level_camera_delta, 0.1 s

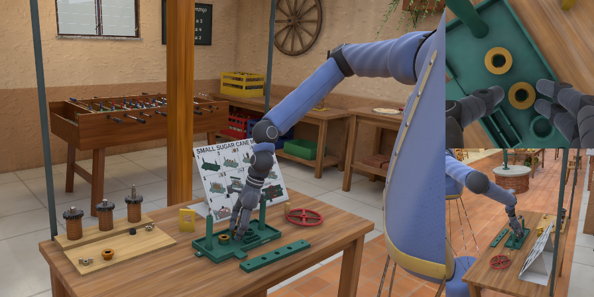R 73 642 1252, -26 96 0, -5 -1 100, 43, tips 0 -33 177, 15 32 178, -15 32 178. Base. Camera 685, 1 27 96, 100 -3 0

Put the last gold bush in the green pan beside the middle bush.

R489478502500500500501t500500500i500500500m500501500 B500500500
